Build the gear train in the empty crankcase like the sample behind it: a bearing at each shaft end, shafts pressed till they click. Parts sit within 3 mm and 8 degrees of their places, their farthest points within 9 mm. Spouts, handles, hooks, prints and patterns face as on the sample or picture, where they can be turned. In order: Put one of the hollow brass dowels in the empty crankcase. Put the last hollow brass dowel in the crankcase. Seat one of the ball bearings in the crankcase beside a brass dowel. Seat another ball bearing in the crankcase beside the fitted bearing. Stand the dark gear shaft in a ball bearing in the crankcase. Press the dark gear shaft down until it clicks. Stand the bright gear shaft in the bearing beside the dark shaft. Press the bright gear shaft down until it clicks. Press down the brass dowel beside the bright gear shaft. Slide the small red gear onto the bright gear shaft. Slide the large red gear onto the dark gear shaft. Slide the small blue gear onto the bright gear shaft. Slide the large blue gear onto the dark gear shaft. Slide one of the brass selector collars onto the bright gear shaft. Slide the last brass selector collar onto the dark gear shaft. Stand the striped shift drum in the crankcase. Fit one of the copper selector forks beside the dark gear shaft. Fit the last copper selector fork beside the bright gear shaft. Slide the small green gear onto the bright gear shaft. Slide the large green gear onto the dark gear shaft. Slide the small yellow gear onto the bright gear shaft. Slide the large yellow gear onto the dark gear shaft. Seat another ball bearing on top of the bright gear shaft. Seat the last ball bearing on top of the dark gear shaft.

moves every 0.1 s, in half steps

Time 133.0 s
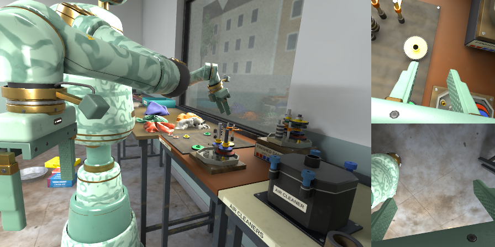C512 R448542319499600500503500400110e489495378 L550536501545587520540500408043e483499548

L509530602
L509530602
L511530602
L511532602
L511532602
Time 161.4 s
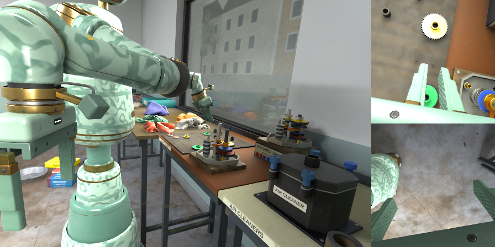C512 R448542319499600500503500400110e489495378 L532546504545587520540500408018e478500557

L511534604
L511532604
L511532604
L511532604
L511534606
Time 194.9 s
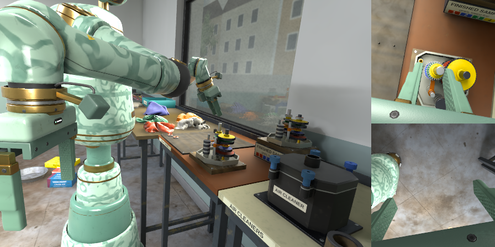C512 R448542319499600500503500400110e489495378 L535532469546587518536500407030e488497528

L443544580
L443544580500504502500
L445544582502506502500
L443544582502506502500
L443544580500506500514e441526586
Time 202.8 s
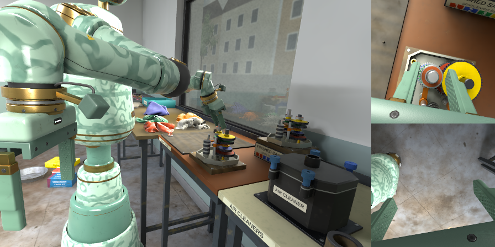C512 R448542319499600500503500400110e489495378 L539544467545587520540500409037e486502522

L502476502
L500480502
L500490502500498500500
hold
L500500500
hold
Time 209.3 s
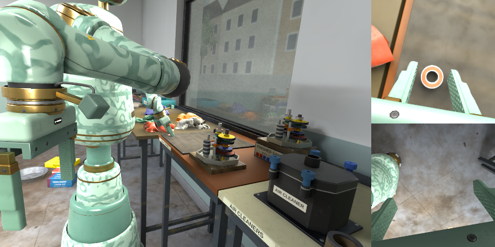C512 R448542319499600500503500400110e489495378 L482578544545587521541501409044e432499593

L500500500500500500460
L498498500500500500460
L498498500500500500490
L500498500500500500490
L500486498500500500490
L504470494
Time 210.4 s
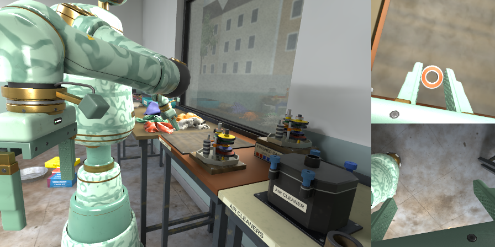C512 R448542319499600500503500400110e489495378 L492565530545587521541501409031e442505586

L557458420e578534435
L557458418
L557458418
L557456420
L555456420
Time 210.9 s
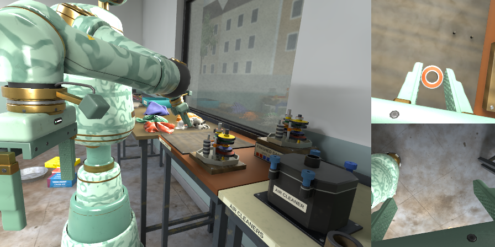C512 R448542319499600500503500400110e489495378 L507554508545587521541501409031e463512566

L555456420
L557458420
L557458420
L555456420
L555456420
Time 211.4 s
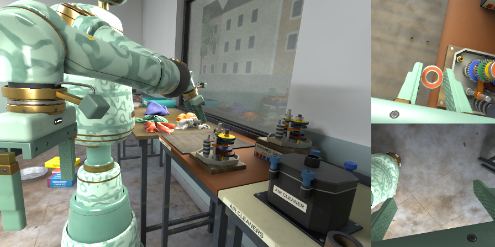C512 R448542319499600500503500400110e489495378 L522542486544587521541501409031e479508543

L557456420
L557458420
L557458420
L557464420
L555476422
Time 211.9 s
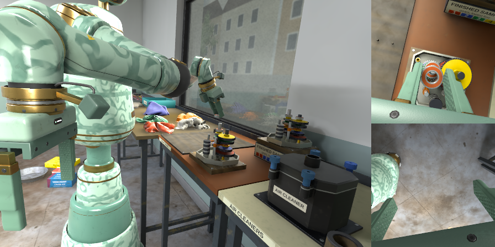C512 R448542319499600500503500400110e489495378 L538532464544587521541502409031e488498519

L544512438
L532546458
L518552480
L506540496
L500522502
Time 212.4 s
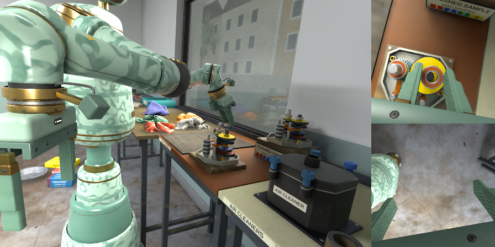C512 R448542319499600500503500400110e489495378 L545539454545587521541501409031e486496506

hold
hold
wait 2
L498500502
hold
L498500502
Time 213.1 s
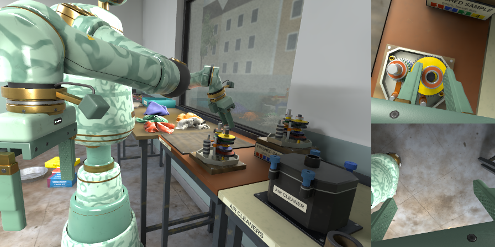C512 R448542319499600500503500400110e489495378 L545541454545587521540501409031e486497507

hold
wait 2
L500502500
L500506500
L498510500
L498512500
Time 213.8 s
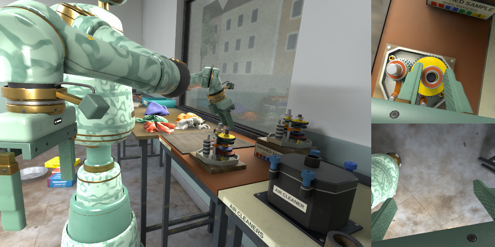C512 R448542319499600500503500400110e489495378 L545542454545587521541501409031e486498507

L500514500
L500516500
hold
hold
L500502500
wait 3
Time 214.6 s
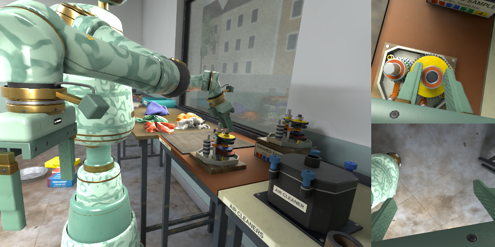C512 R448542319499600500503500400110e489495378 L545545454545587521541501409031e486499507

L500500500498500500510
L500500500498500500507
hold
hold
L498496502
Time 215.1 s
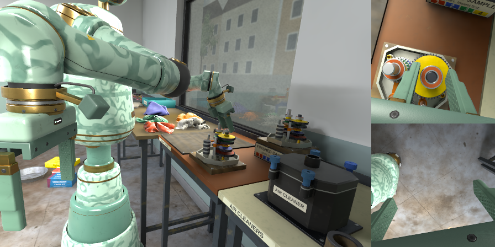C512 R448542319499600500503500400110e489495378 L545545454545587520541500409038e486499507

L500484502
L500474502
L500480500
hold
hold
hold
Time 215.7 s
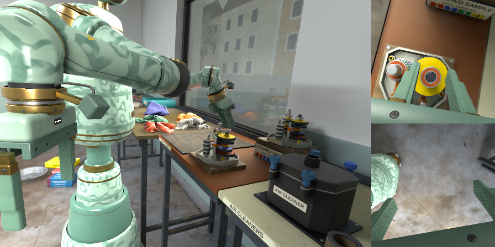C512 R448542319499600500503500400110e489495378 L545541454545587520540500409038e486497507

L500498500500500500481
hold
hold
hold
L498504502
L498514502
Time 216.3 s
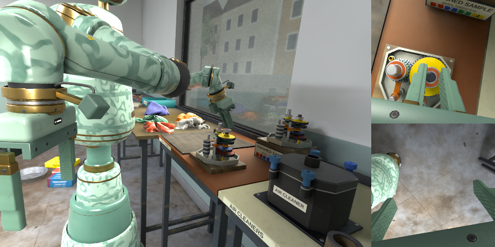C512 R448542319499600500503500400110e489495378 L545541454545587520540500409019e486498507

L500520500
L500522500
L498526500
L500530500
L500530500
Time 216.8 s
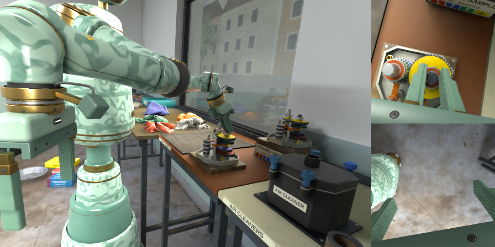C512 R448542319499600500503500400110e489495378 L545546454546587521540500409019e485499507

L498534500
L500538500
hold
hold
L500526500
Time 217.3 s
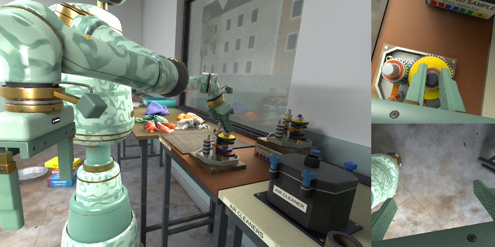C512 R447542319499600500503500400110e489496379 L545546454547586521540500409019e485499506

L500510500
L500480500
L498446502
L490420518
L480420538
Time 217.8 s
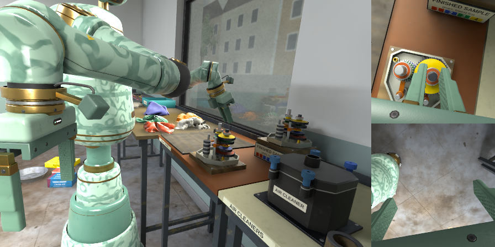C512 R448542319499600500503500400110e489495378 L544534457545587520540500408019e487497509

L472446564
L465472582
L459488592
L457494596500500502540e493500602
L457496596500500502540e495476610
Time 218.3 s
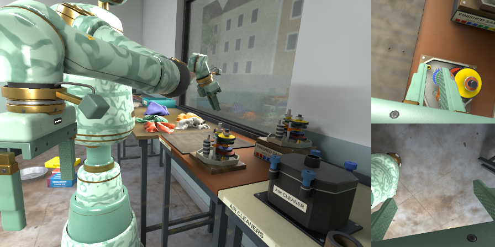C512 R448542319499600500503500400110e489495378 L535528477546587519540499408019e487499532

L457496594502498502540e491468606
L459498586502498502531e481478592
L465498576
L474498556
L482500536
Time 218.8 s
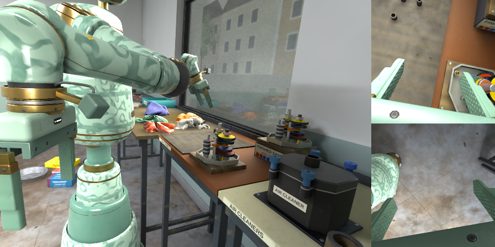C512 R448542319499600500503500400110e489495378 L525527498546587520540500408080e482495555

L492500518
hold
hold
hold
hold
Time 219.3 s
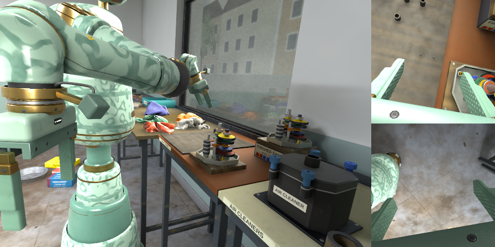C512 R448542319499600500503500400110e489495379 L525527500545587520540500409080e481494557

hold
hold
hold
hold
hold
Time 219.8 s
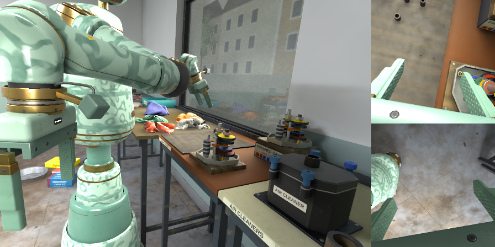C512 R448542319499600500503500400110e489495379 L525527500545587520541500409080e481494557

done
